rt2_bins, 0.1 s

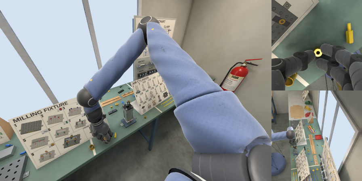R 516 -9 23, 0 0 -100, -62 -78 0, 4, tips 0 -14 176, 15 16 178, -15 9 175. Base. Camera 134 -45 634, 73 -39 -57, -47 -88 0

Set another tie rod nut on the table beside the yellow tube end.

0 128 128 130 128 128 128 243 128 127 128 128 129 128 128 129 128 128 128 128
